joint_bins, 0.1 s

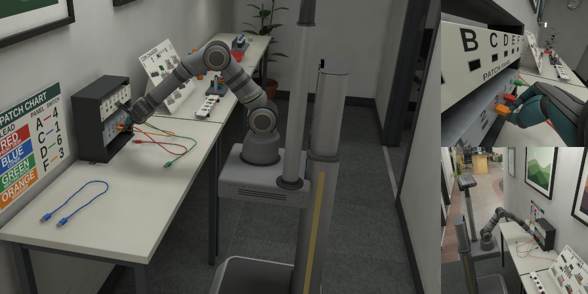R joints -7 31 5 103 103 -47 -9, 590 -28 99, 64 0 -77, 0 -100 0, 0, tips 10 33 104, 13 48 105, 6 37 54. Torso joints 493. Base. Camera -102 1437 797, 19 -88 -44, -98 -22 2

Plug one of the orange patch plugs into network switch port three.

128 128 128 128 128 128 127 0 128 128 128 128 128 128 128 128 128 128 128 128 128
